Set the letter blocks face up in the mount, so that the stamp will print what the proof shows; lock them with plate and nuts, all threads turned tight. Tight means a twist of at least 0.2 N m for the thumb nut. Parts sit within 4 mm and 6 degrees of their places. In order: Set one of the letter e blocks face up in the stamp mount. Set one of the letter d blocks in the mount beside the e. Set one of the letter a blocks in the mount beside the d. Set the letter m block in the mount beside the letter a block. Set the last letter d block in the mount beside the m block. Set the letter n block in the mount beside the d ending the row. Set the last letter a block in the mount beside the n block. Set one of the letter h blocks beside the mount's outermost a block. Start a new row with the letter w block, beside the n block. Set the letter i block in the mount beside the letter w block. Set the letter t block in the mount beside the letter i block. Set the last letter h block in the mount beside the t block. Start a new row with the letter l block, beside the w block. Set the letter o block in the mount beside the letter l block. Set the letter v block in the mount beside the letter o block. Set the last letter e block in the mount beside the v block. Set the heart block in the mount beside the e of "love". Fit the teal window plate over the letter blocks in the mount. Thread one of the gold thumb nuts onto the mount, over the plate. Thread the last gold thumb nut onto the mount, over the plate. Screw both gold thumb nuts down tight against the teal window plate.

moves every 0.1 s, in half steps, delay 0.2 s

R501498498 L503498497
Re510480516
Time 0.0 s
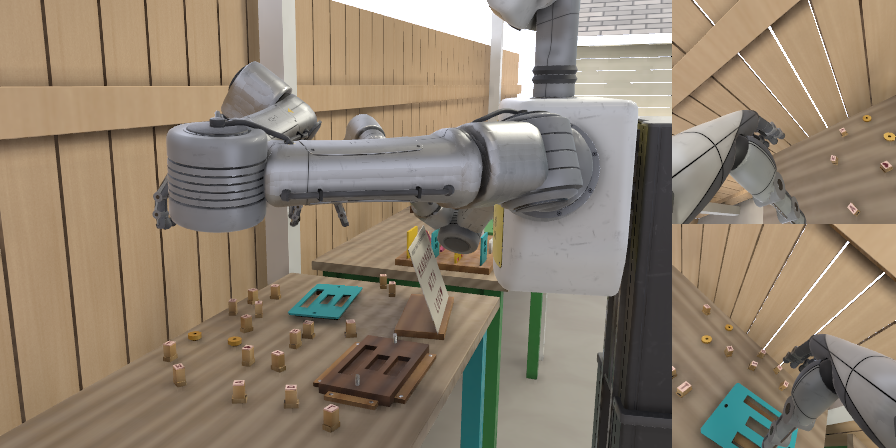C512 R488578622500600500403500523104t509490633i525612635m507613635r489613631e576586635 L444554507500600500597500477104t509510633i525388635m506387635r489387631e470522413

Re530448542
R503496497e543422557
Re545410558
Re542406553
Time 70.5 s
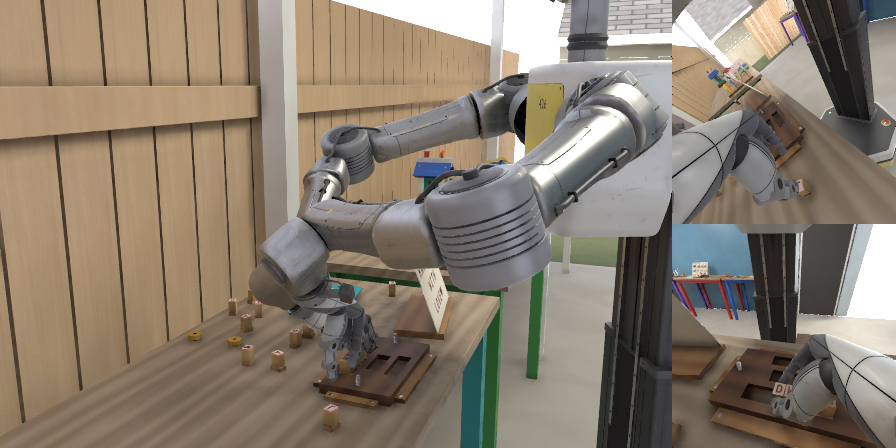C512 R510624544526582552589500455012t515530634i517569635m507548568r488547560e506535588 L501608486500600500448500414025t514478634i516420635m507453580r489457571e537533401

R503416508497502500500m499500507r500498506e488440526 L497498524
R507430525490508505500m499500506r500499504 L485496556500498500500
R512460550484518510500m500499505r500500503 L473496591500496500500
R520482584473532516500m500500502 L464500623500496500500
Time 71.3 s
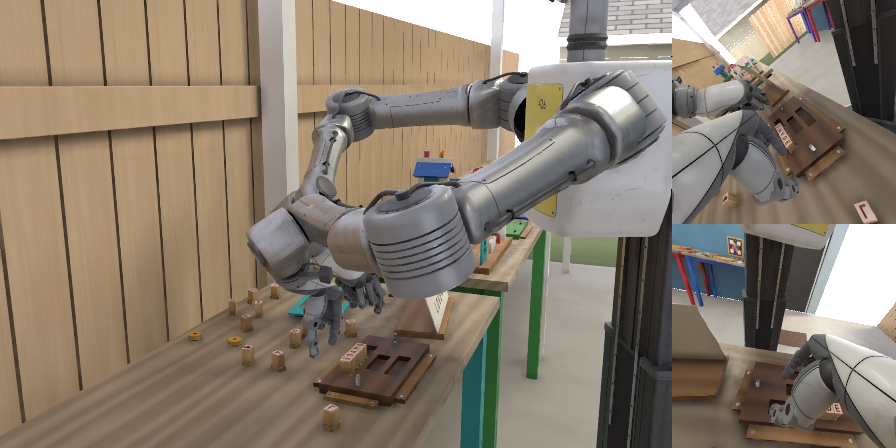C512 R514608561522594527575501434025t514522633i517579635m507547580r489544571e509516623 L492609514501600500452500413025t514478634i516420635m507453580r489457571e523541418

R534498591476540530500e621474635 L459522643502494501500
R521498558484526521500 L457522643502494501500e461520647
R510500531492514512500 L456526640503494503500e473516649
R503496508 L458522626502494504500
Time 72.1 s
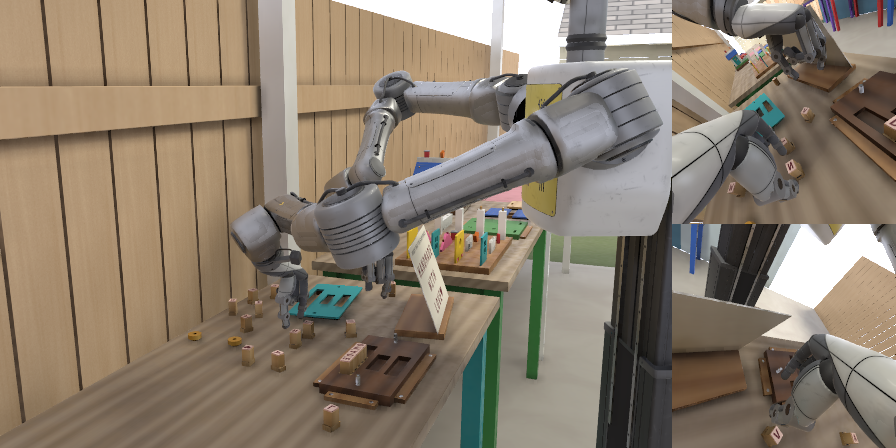C512 R520608585500600500548500412025t514522633i517579635m507547580r489544571e539506666 L475618570502600499458500409025t514478634i516420635m507453580r489457571e508549474

hold
hold
hold
hold
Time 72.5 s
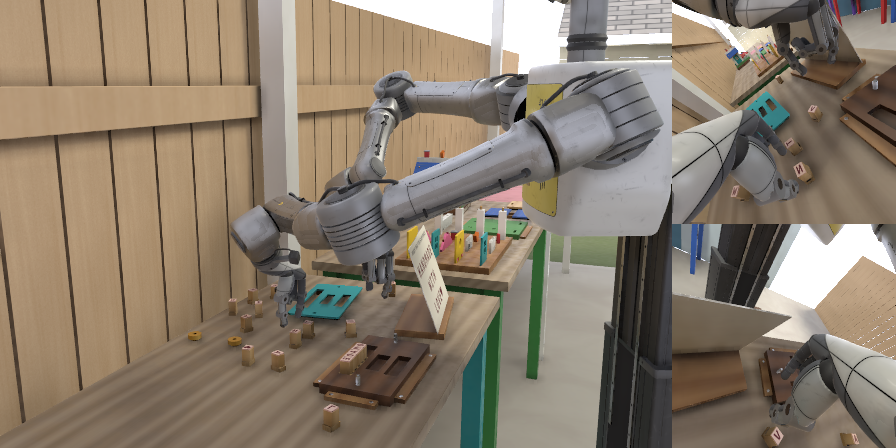C512 R520608585500600500549500413025t514522633i517579635m507547580r489544571e539506666 L474619572500600500458500409025t514478634i516420635m507453580r489457571e508549480

hold
R501498498
R501500498
hold
hold
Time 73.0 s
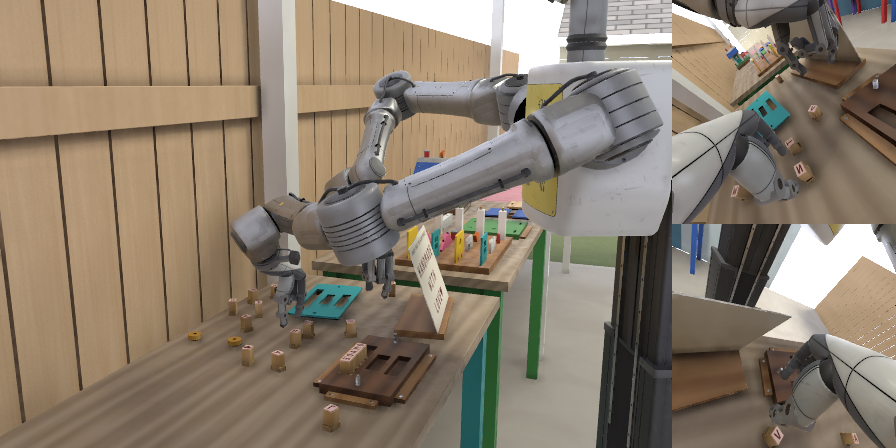C512 R520608585500600500548500413025t514522633i517579635m507547580r489544571e539506666 L474619572500600500458500409025t514478634i516420635m507453580r489457571e508549480

hold
L505504497t501496500i500503500
L508512497502498501500i500504500
L511526496i500504500
L512532495500496500500t500497500i500503500
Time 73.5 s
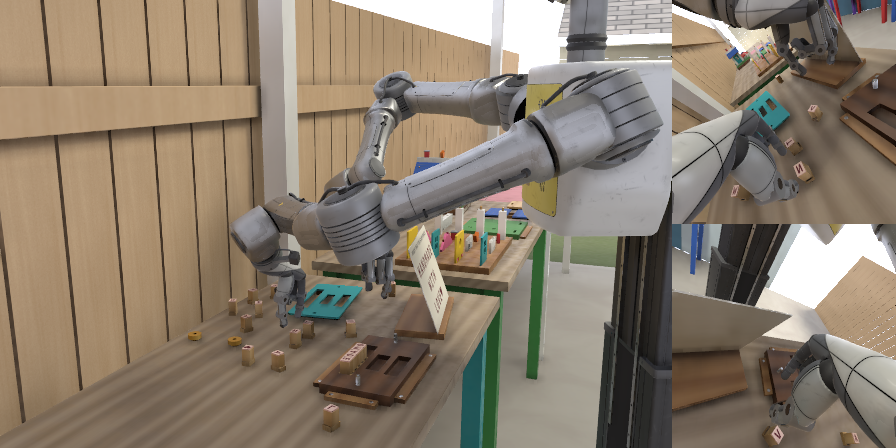C512 R520608585500600500549500413025t514522633i517579635m507547580r489544571e539506666 L474620572500600500458500409024t514477634i516421635m507453580r489457571e508549480

L510530495t500499500i499500500
L505520497t500499500i500501500
Lt500501500
Li500501500
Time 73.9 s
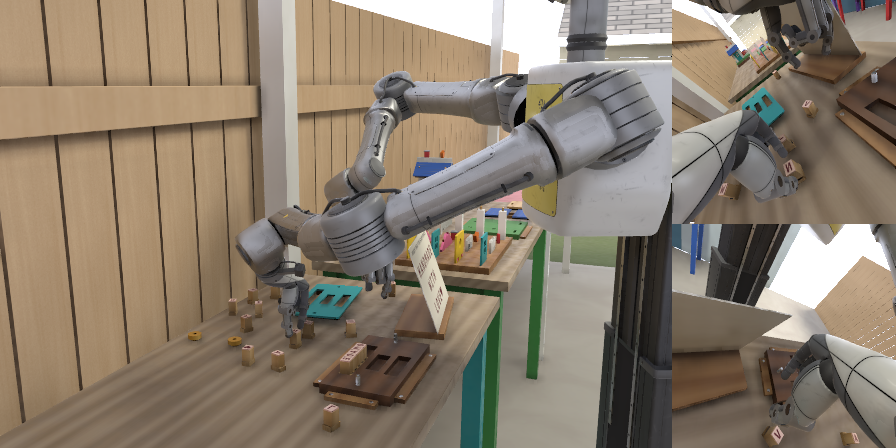C512 R520608585500600500549500413025t514522633i517579635m507547580r489544571e539506666 L476626572500600500460500408018t515473634i516425635m507453580r489457571e510553480

hold
L503498497
Lt500498500i500501500
Lt501495500i500504500
hold
Lt501496500i500505500
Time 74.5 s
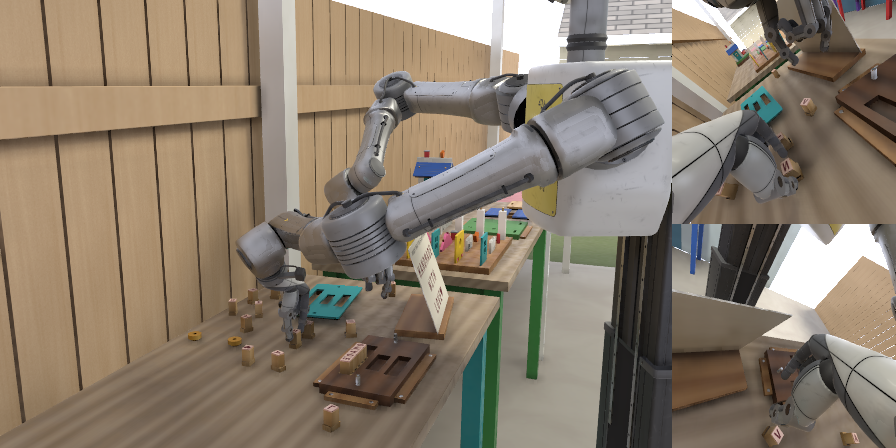C512 R520608585500600500549500413025t514522633i517579635m507547580r489544571e539506666 L476627572500600500460500408018t515473634i516425635m507453580r489457571e510554480

Lt501496500i500505500
Li500505500
Lt500496500i500505500
Lt500501500i500501500
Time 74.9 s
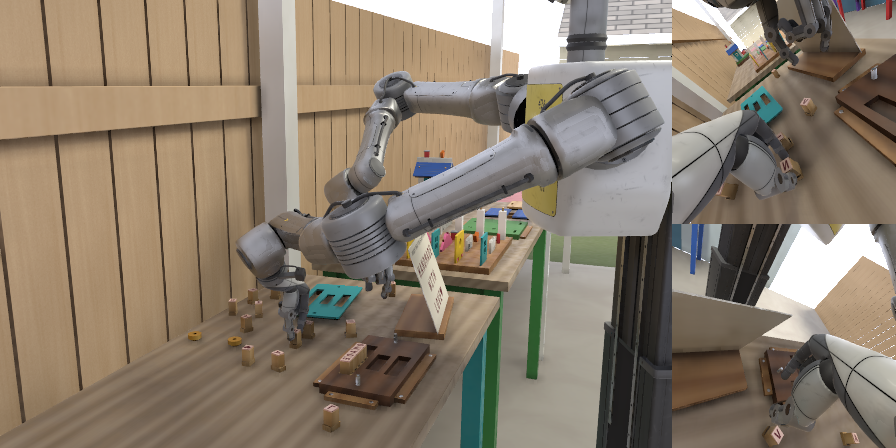C512 R520608585500600500549500413025t514522633i517579635m507547580r489544571e539506666 L476627572500600500460500408010t516468634i517430635m507453580r489457571e510554480

Lt500496499i500504499m500500499
Lt500491497i501508497m500500497r500500497
L501496498t501488497i502511497m500500496
L501482498t501489497r500500497
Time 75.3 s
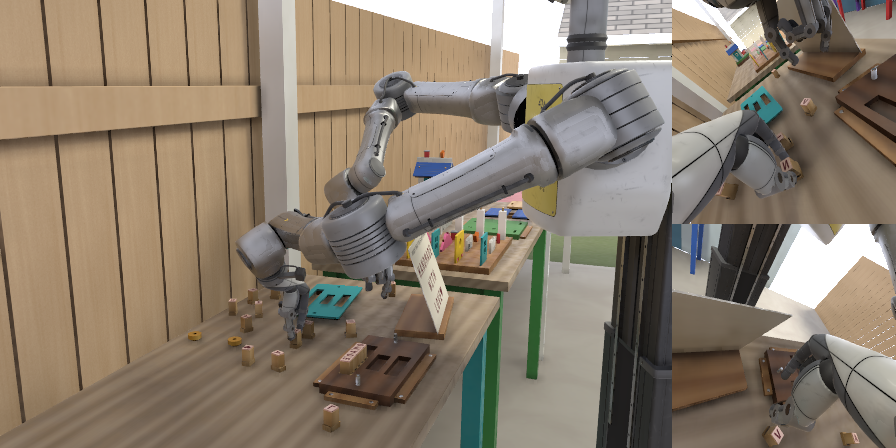C512 R520608585500600500549500413025t514522633i517579635m507547580r489544571e539506666 L476627572500600500460500408007t516466634i517433636m507453580r489457571e510554480

L503464497t501489497m500500497r500500497
L507434495502494501500t500489497m500500497r500500497e483466474
L514414491500486500500t500489497m500500497r500500497
L528430480500466500500t501489497m500500497r500499497
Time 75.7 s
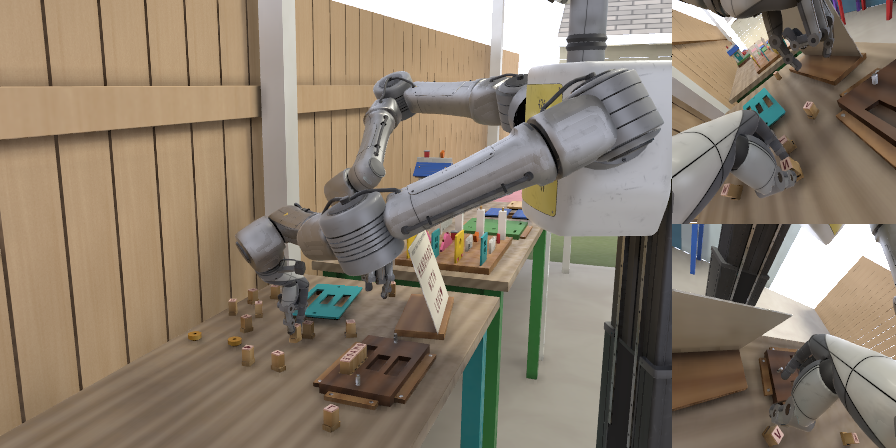C512 R520608585500600500549500413025t514522633i517579635m507547580r489544571e539506666 L476623572500600500461500408006t516465634i517434636m507452575r489457566e510552479

R503498497 L546462469500444500500t501489497i501511496m500500497r500499497
L563488459500426500500t501489497m500500497r500499497e526536403
L570496457501418498500t501489497m500500497r500499498e548572415
L575500457501412498500e568604435
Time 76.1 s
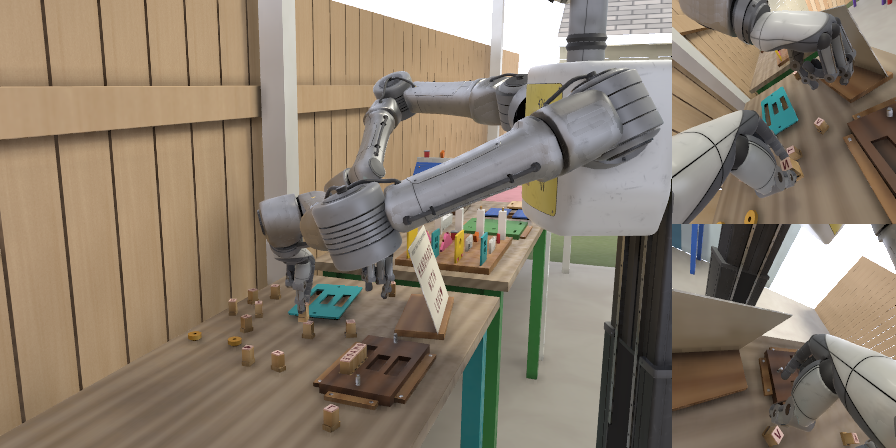C512 R520608585500600500549500413025t514522633i517579635m507547580r489544571e539506666 L482611568499600499489499401006t516465634i517434635m507452571r489456563e507547464

L575500457501410498500t501489497m500499498r500498499e581616459
L575500457500406500500e588616484
L574502456500408500500t501489497i502510497e587604507
L567506457499414502500t501489497e579590522
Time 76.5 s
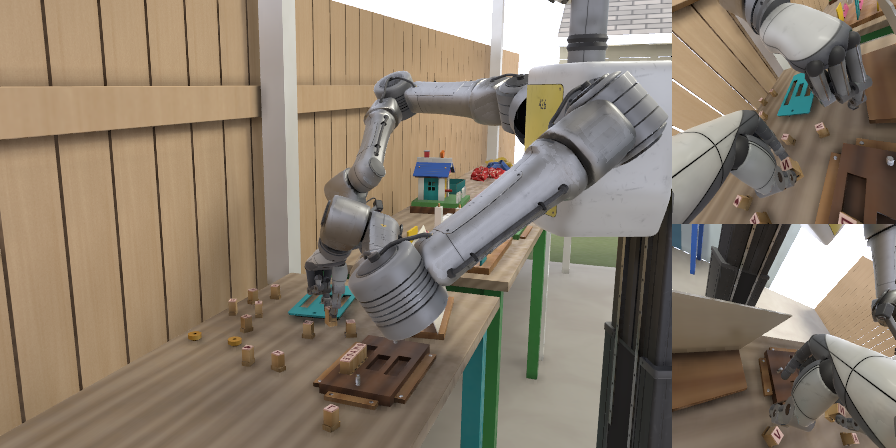C512 R520608585500600500549500413025t514522633i517579635m507547580r489544571e540506666 L497610559501600500549500413006t516465634i517434635m507451568r489454561e520565450

L559514464499426502500t501489497e569576531
L541518475497450500500t501489497
L525518484497472500500
L509512492497488500500
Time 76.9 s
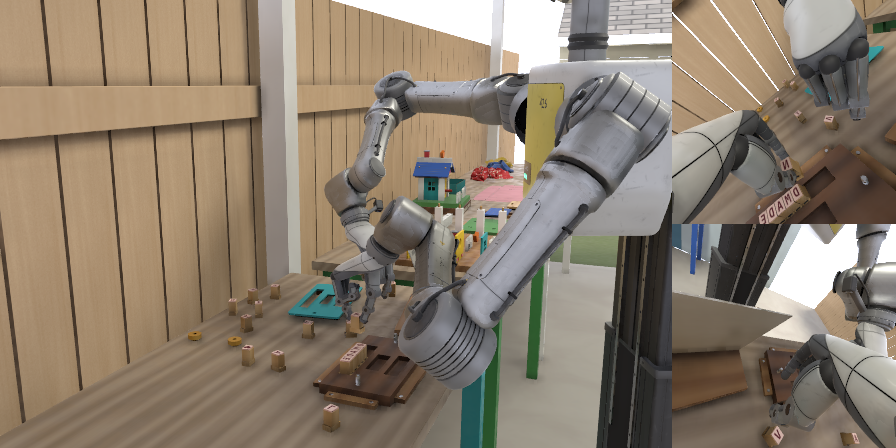C512 R520608585500600500549500413025t514522633i517579635m507547580r489544571e539506666 L510612551500600502590501455007t516465634i517434635m507451568r489453560e539586453

hold
hold
hold
L507500498498498499500
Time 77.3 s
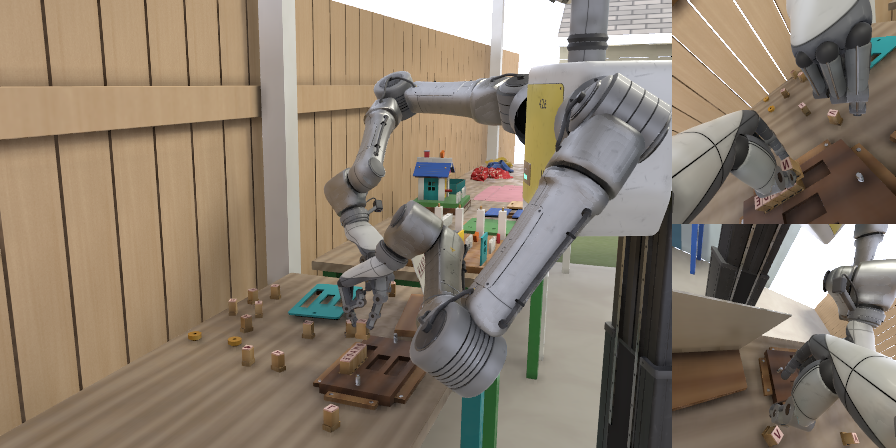C512 R520608585500600500549500413025t514522633i517579635m507547580r489544571e539506666 L511614550500600501592500460007t516465634i517434635m507451568r489453560e541588454

L507500498498496499500
L505506497500496503500
L505512497502498507500
L505522494505500510500
L505526494505500510500
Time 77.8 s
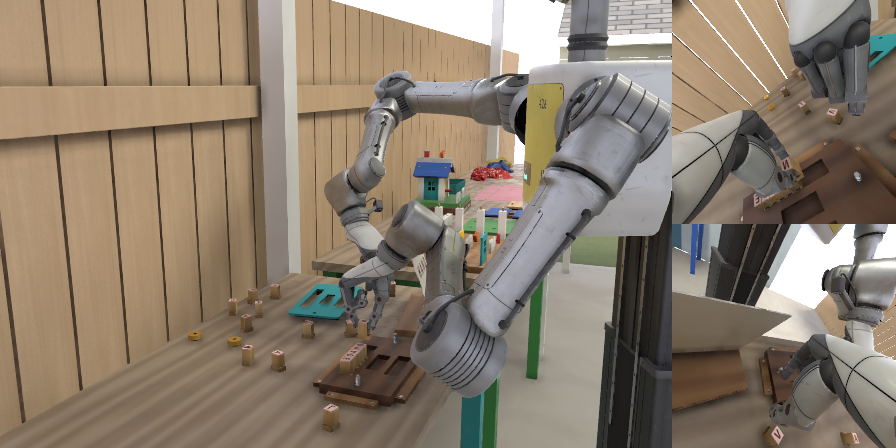C512 R520608585500600500549500413025t514522633i517579635m507547580r489544571e539506666 L512614550500600500593500462007t516465634i517434635m507451568r489453560e542589455

L505526494505500510500
L504522495503500508500
L503518497
L503514497
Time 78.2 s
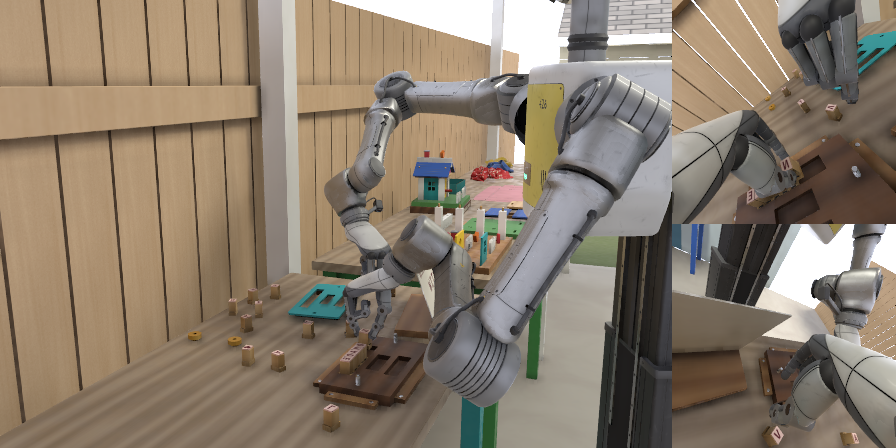C512 R520608585500600500549500413025t514522633i517579635m507547580r489544571e539506666 L512620550493600503592507462007t516465634i517434635m507451568r489453560e546591452

L503508497
L505502497
L505498497
L505498497
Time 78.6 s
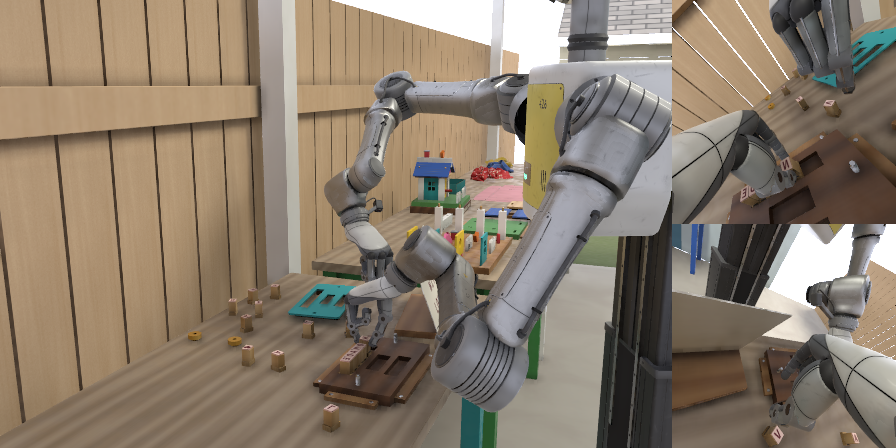C512 R520608585500600500549500413025t514522633i517579635m507547580r489544571e539506666 L513623549492600504592509462007t516465634i517434635m507451568r489453560e548592451

L501500498497500495500
L497504500496500489500e484490510
L494504500495500488500
L496504499496500489500
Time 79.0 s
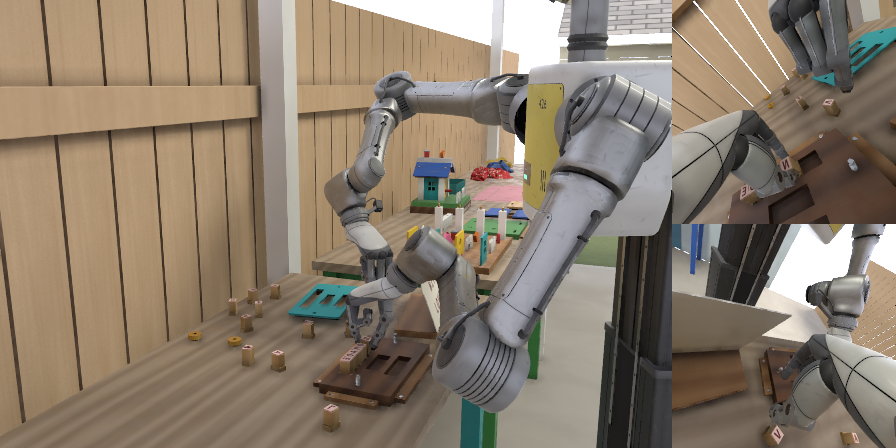C512 R520608585500600500549500413025t514522633i517579635m507547580r489544571e539506666 L513623549493600503592508462006t516465634i517433635m507451568r489453560e548592451

L497502497498500493500
hold
L501502496
hold
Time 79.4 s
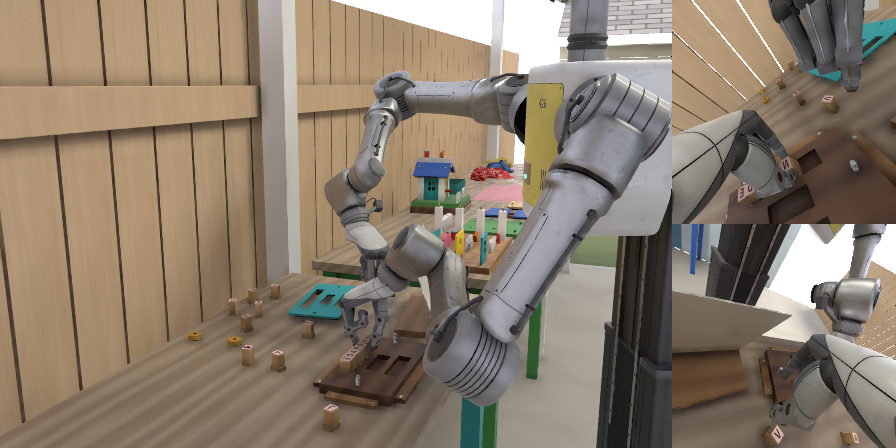C512 R520608585500600500549500413025t514522633i517579635m507547580r489544571e539506666 L512624549500600500593500462006t516465634i517434635m507451568r489453560e545591453

L501502498
hold
hold
hold
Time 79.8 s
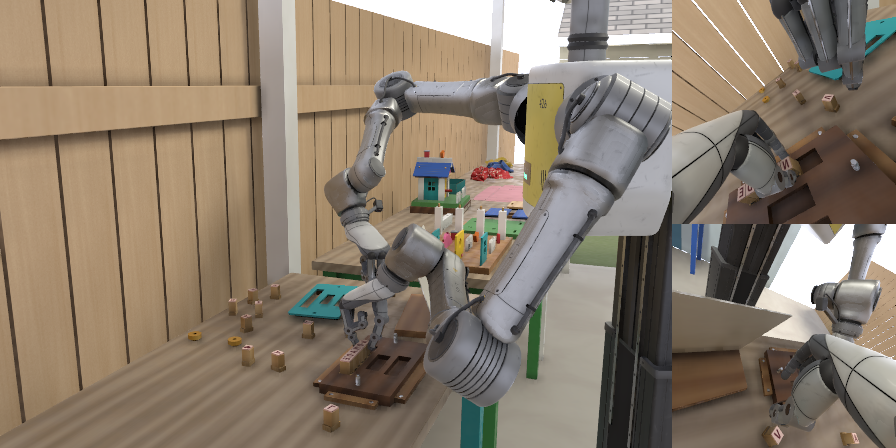C512 R520608585500600500549500413025t514522633i517579635m507547580r489544571e539506666 L512625549500600500593500462006t516465634i517434635m507451568r489453560e545591452

R502498504500502500500 Lt501495499i500505499
R502498515499506502500 L503498497t500501500i500501500
R504498541499516502500 Li500499500
R506498566500524500500
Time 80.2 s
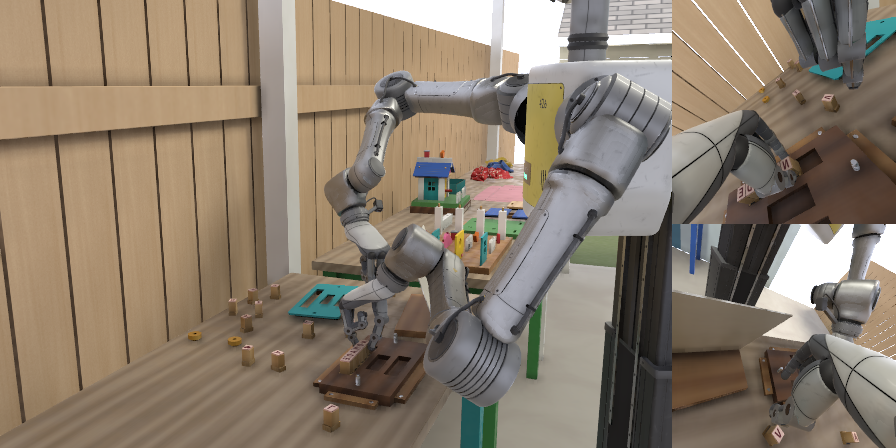C512 R520608586500600500548500412025t514522633i517579635m507547580r489544571e540506666 L512625549500600500593500462007t516465634i517433635m507451568r489453560e545591452

R508498579500530500500 Lt500501500i500499500
R506498575502528501500 L501494498i500499500
R505498552502520501500 L501482498t499505500i500495500m500500501
R502498528500510500500 L500468497t499508500i500492500m500499504r500502505
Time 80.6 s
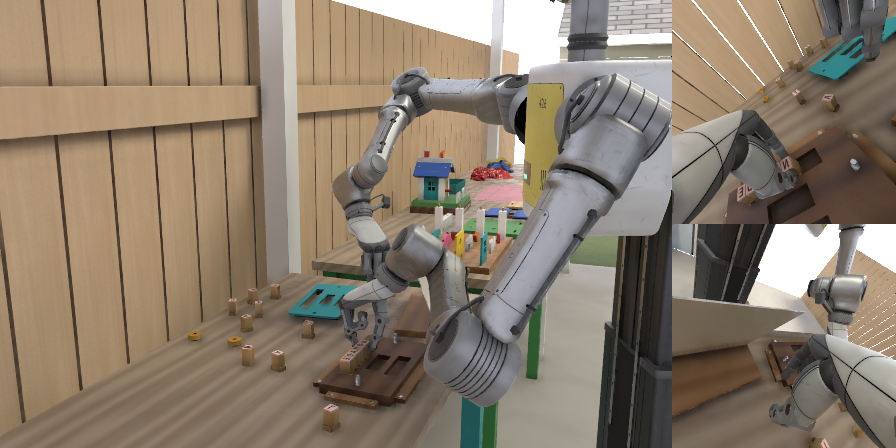C512 R521608599500600499531499405025t514522633i517579635m507547580r489544571e551504674 L512625549500600500593500462009t516467634i517431636m507451568r489453560e545591452

R501498508501504498500 L498454496t498509500i499491500m500502508r500503507
R502498501 L491448495500502500500m500502508r500503507
L468462494499508502500m500502507r500501506e464472495
L444484488499514502500e459462480
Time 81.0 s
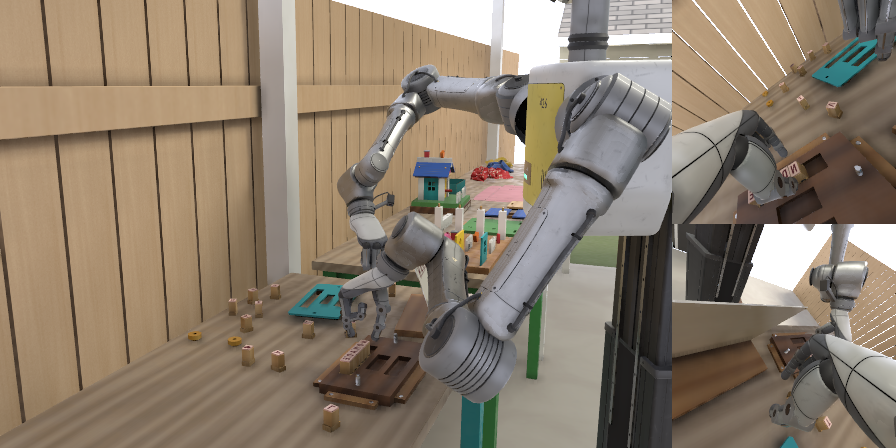C512 R521608605500600500525500403025t514522633i517579635m507547580r489544571e558502678 L511618549500600501593500462022t514475634i517422636m507452574r489456566e544590453

L414496483500520500500t500501500e455452466
L395498480501524498500r500500501e454446462
L382498476501526498500m499499501e451440465
L384500475502526501500e454440473
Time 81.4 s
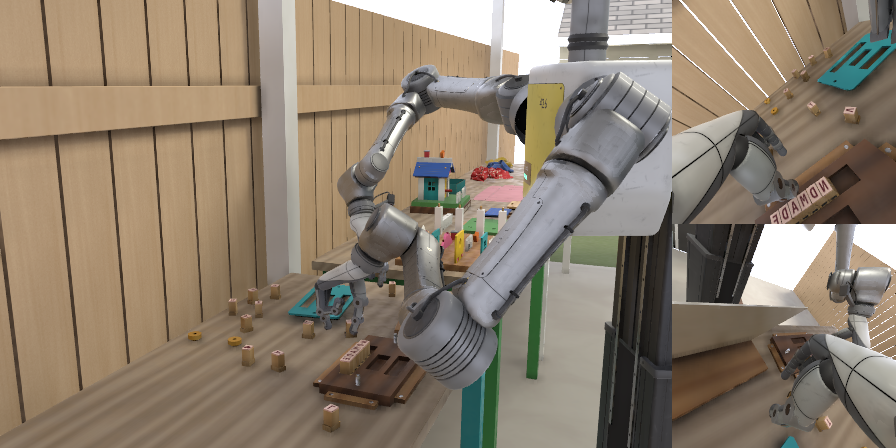C512 R521608605500600500525500403025t514522633i517579635m507547580r489544571e558502678 L498615547500600500588500452024t514477634i516421636m507454579r489457571e536583449

L394506478502524501500e462448483
L411516480502520501500e473462492
L441520485502512501500e483480498
Re493498496 L468518491503506503500e494492500
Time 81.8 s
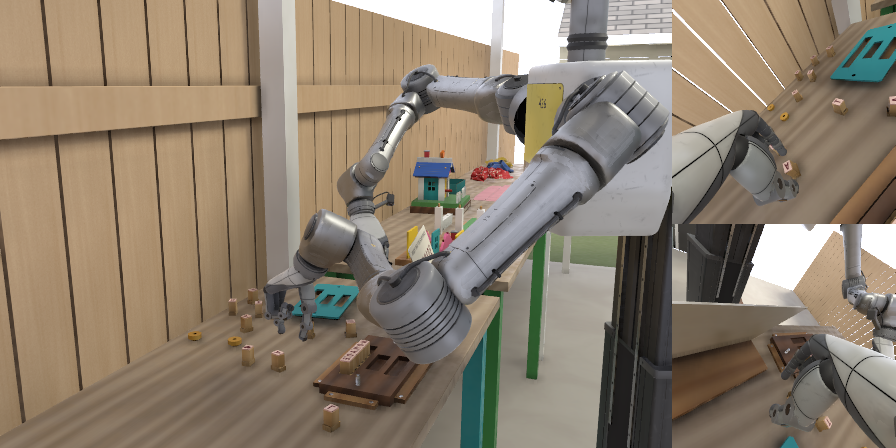C512 R521608605500600500525500403025t514522633i517579635m507547580r489544571e558502678 L475616543501600499578499437025t514478634i516421636m506453580r489457571e527571444

L490512496e499500502
Le500502503
L503502497500500500500
L503498497
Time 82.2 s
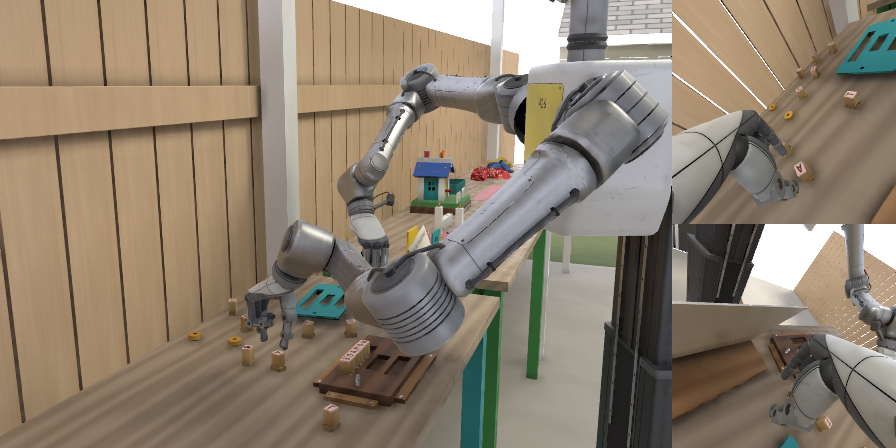C512 R521608605500600500525500403025t514522633i517579635m507547580r489544571e558502677 L468619541500600500575500434025t514478634i516420636m506453580r489457571e524568444

hold
L501500498t500498500i500502500
L503506500t500499500
L506514502t500494499i500506499m500500499r500500499
L508524507t500499500i500502500m501500500r500500501
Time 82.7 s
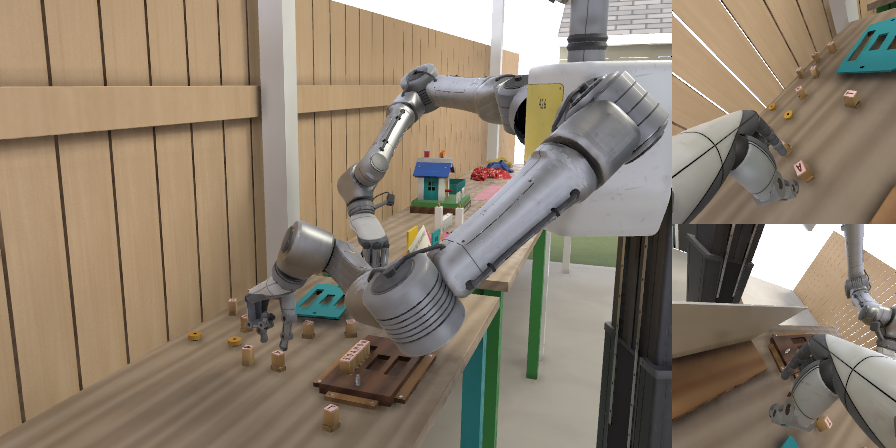C512 R521608605500600500525500403025t514522633i517579635m507547580r489544571e558502677 L468620541500600500575500434023t514476634i516421636m506453580r489457571e525568444

L509532511t500499500i500502500r500500501
L506530508t500496499i500505499m500500499r500500499
L504520501t499500500i500501500m499500501r500500499
L503510497t500496499i500504499m499500500
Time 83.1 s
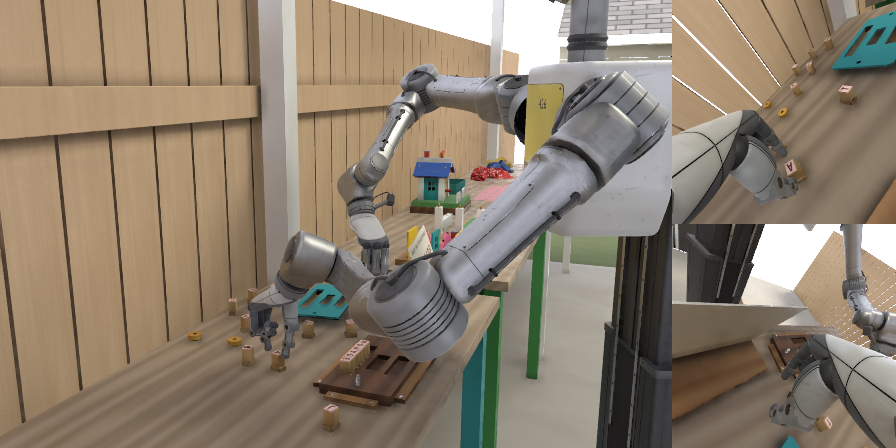C512 R521608605500600500525500403025t514522633i517579635m507547580r489544571e558502677 L469625543500600500575500434020t514474634i516424635m507453580r489457572e526571446

Lt500501501i500498501m500500501r500500501
L501498498
hold
hold
hold
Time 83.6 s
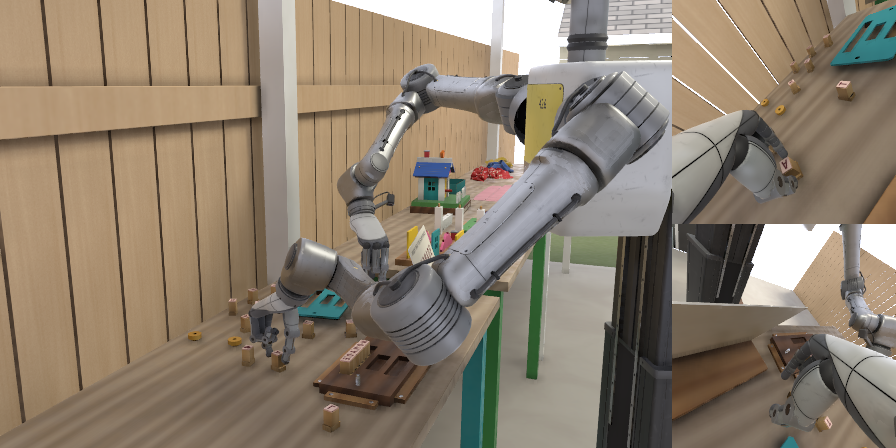C512 R521608605500600500525500403025t514522633i517579635m507547580r489544571e558502677 L469627543500600500575500434018t515473634i517425636m507453580r489457571e527572446

hold
L501496498
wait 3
Lt501495500i500505500
Lt501494500i500507500
Lt501494500i500507500
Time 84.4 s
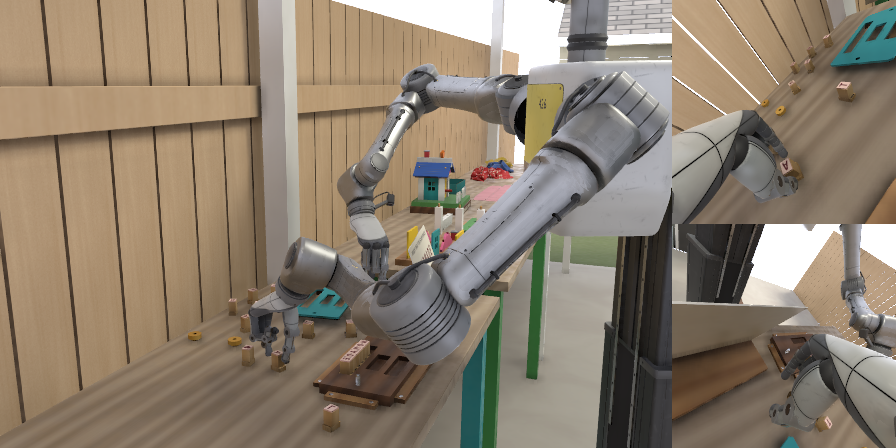C512 R521608605500600500525500403025t514522633i517579635m507547580r489544571e558502677 L469627543500600500575500434018t515473634i517425636m507453580r489457571e527572446

Lt501495500i500507500
Lt501496500i501507500
Lt500499499i500503499
Lt501495498i501506497m500500499r500500499
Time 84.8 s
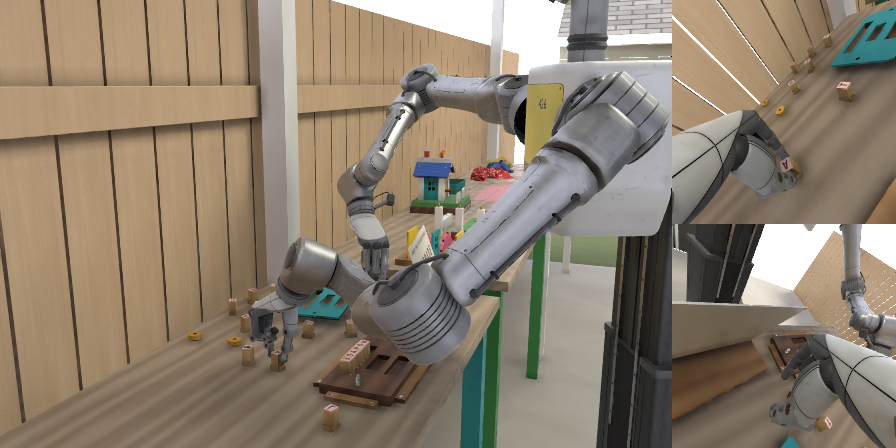C512 R521608605500600500525500403025t514522633i517579635m507547580r489544571e558502677 L469627543500600500575500434008t516467635i517433636m507453580r489457571e527572446

Lt501490497i501510496m500500497r500500497
Lt501487497i501511497
Lt501487497m500500497r500500497
R497498500500502500500 L501490498t501488497i502511497m500500497r500500497
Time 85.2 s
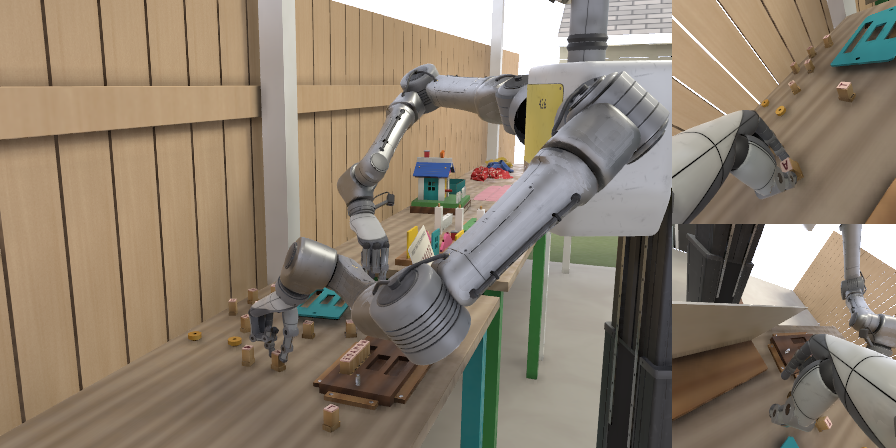C512 R521608605500600500525500403025t514522633i517579635m507547580r489544571e558502677 L469627543500600500575500434007t516467634i517435635m507453579r489457570e527572446

R489498504500504500500 L501476498t501489497i502512496m500500497r500500497
R468498515500510500500 L504450498499504502500t501489497m500500497r500500497
R438498531500520500500 L507422498500510500500t501489497m500500497r500499497
R407500548500530500500e481508491 L516420500500526500500t501489497m500500497r500499497
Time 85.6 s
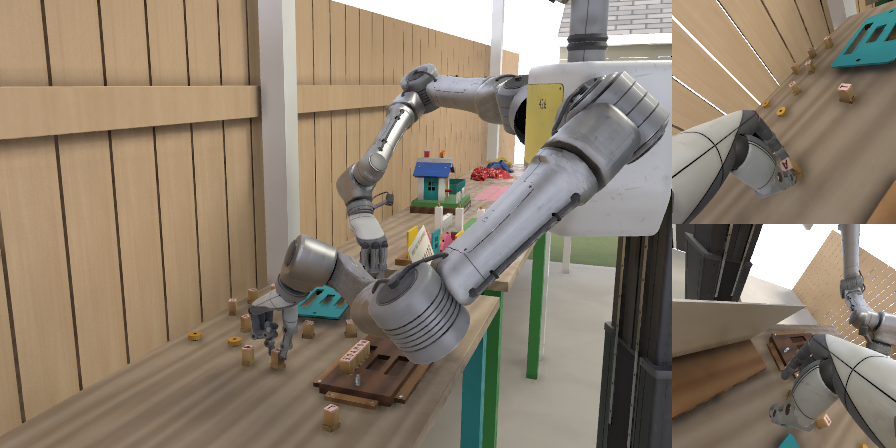C512 R520608606500600500523500403025t514522633i517579635m507547580r489544571e558502677 L469625543500600500575500434006t516466634i517434636m507453575r489457566e526572446

R385502558502538501500 L530446505500550500500t501489497m500500497r500499497
R372506563500542503500 L542474510500574500500t501489497m500500497r500499498
R369514564500542503500e459534480 L552490511500592497500t501489497m500500497r500499498
R370518566502542501500e449538474 L556496512500600497500t501489497m500499497r500499499
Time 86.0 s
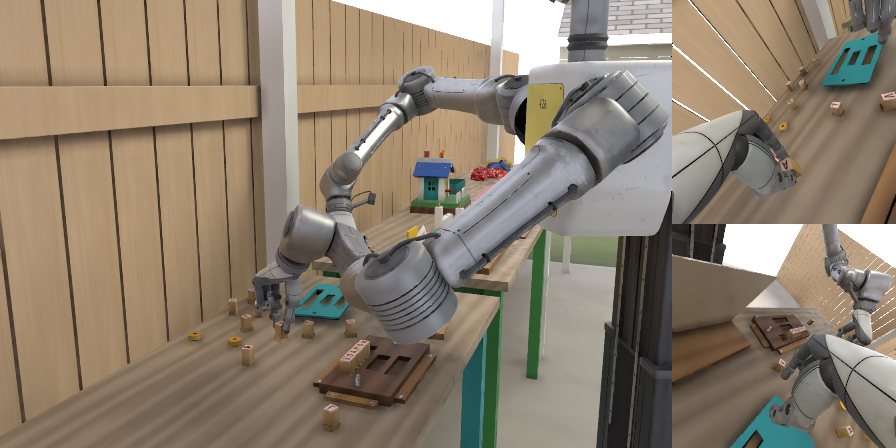C512 R499609617500600500500500400025t514522633i517579635m507547580r489544571e554505676 L473611544499600499556500417006t516466634i517435636m507452571r489455562e519559440

R370522566502542501500e445544465 L556496512501602498500t501489497r500499499e469440510
R370522566502542501500e442552460 L557496511501602498500t501489497e459444547
R370522566503542503500e439556451 L560498513500604497500t501489497
R378522563503542503500e433562443 L558496513500604497500t501489497
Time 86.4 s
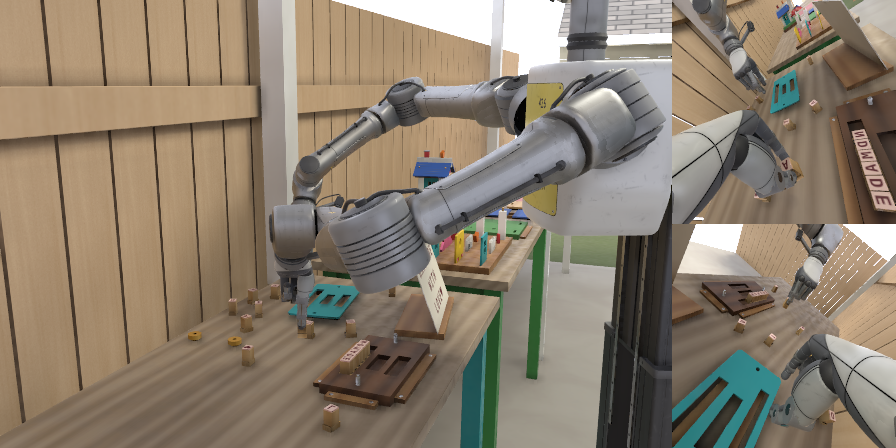C512 R475612629501600499474499403025t514522633i517579635m507547580r489544571e546511671 L482611546499600499499499400007t516466634i517435636m507451568r489454560e513547441

R390522555503536503500e433560433 L560498513500604497500t501489497
R417518539503528503500e444550437 L560496513500604497500t501489497
R453510523503516503500 L560496513498604499500t501489497
R481504510503508503500 L560498513498604499500t501489497
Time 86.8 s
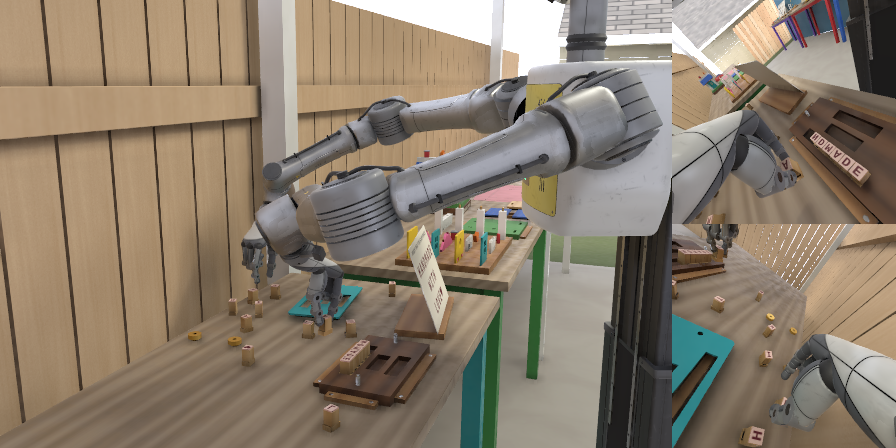C512 R449617642501600499448500414025t514522633i517579635m507547580r489544571e534522661 L494611549498600500432499427007t516466634i517435636m507451568r489454560e507540454

L562498512498604499500t501489497
L557502511497598497500t501489497
L549508511497586500500t501489497e503494588
L536514508497566500500t501489497e504496571
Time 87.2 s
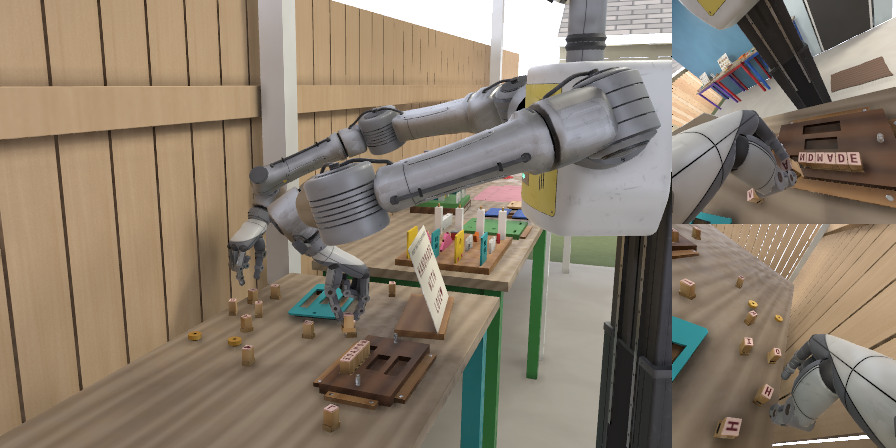C512 R442619646500600500442500419025t514522633i517579635m507547580r489544571e530526656 L507611552499600501400499500007t516466634i517435636m507451568r489454560e504540477

L524514503497540500500t501489497
R503496497 L513510501498518499500t501489497
L505506497500506500500t501489497
Lt501489497
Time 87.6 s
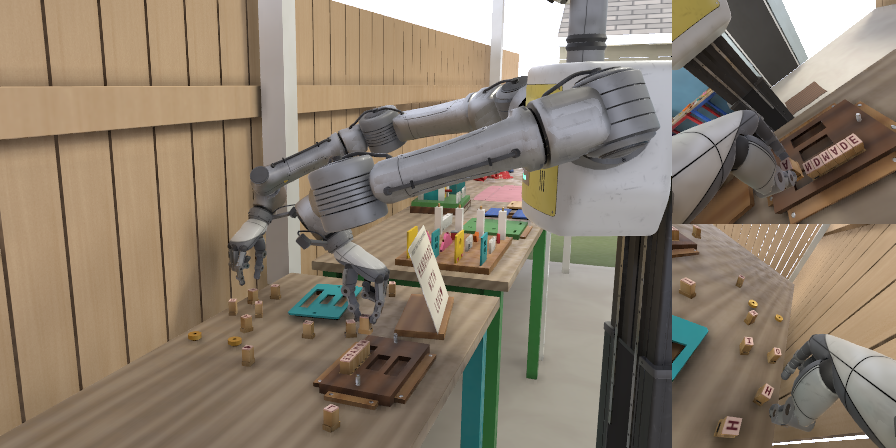C512 R442619646500600500442500419025t514522633i517579635m507547580r489544571e530526656 L513613554500600500408500538007t516466634i517435636m507451568r489454560e505539486

Lt501489497
Lt501489497
Lt501489497
Lt501489497
R504494495 Lt501489497
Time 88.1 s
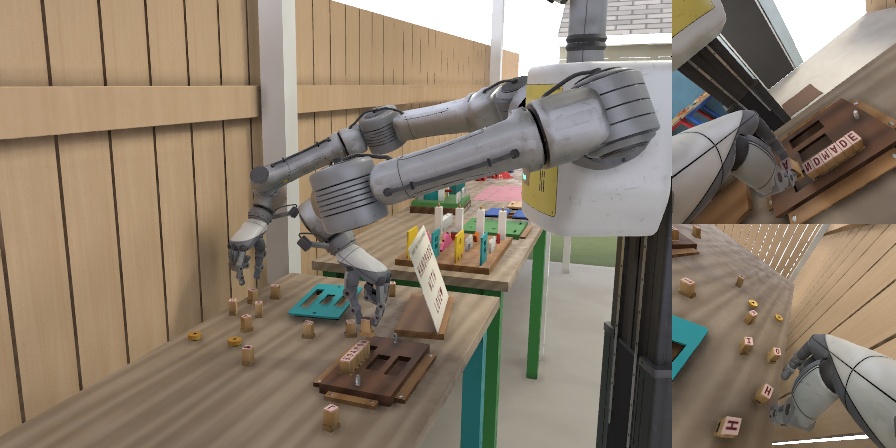C512 R442619646500600500442500419025t514522633i517579635m507547580r489544571e530526656 L514614554500600500409500541007t516466634i517435636m507451568r489454560e505540486

Lt501489497
R505494497 Lt501489497
Lt501489497
Lt501489497
Lt501489497
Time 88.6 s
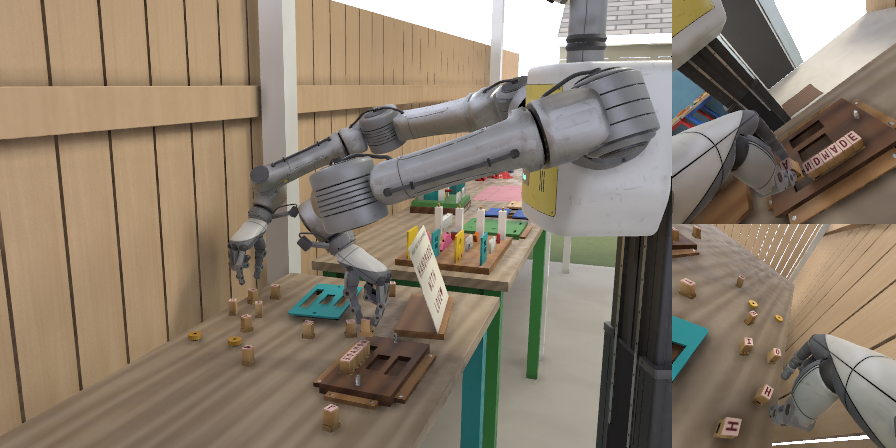C512 R442619645500600500442500419025t514522633i517579635m507547580r489544571e530526656 L514614554500600500409500541007t516466634i517435636m507451568r489454560e505540486

L503504497502496504500t501489497
L503512497503494505500t501489497
L504522495503496508500t501489497i502511497
L504526495505498510500t501489497
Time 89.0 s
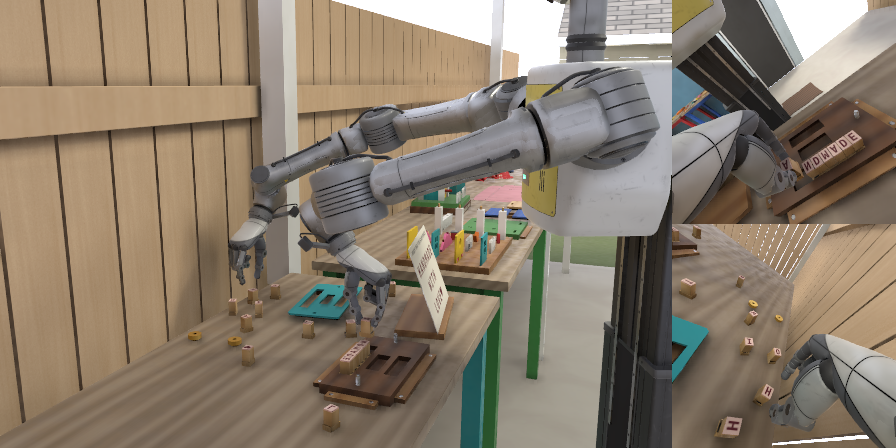C512 R442619645500600500442500419025t514522633i517579635m507547580r489544571e530526656 L514615554498600500408498539007t516466634i517435636m507451568r489454560e505540486

L505526494505498510500t500488496
L504522495505500507500t500489496
L503516497t500489497
L503512497t500489497i501512496
